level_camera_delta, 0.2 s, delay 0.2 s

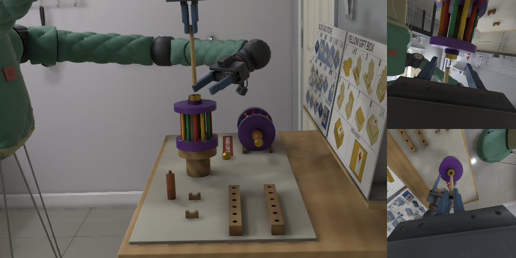R -12 97 1398, 1 100 8, -97 0 22, 10. L 18 262 1423, -74 34 -57, 61 -2 -80, 66. Camera 509, -1 26 97, 100 5 0

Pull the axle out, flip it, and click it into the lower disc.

R497506478533500496490 L519474533493482498466
